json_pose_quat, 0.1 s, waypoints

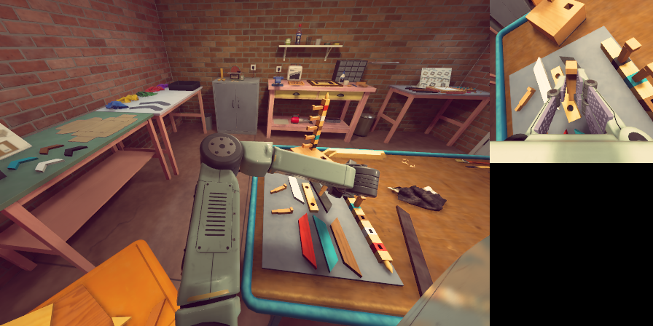R 499 -567 124, 55 -46 -70, -80 -54 -27, 16. Base. Head -29 36. Camera 233 -42 578, 71 -39 -58, -48 -88 0
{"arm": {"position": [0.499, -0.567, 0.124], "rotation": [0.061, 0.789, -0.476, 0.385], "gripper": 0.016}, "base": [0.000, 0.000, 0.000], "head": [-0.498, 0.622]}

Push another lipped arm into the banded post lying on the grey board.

{"arm": {"position": [0.418, -0.591, 0.124], "rotation": [0.107, 0.795, -0.365, 0.473], "gripper": 0.000}, "base": [0.000, 0.000, -0.001], "head": [-0.483, 0.622]}
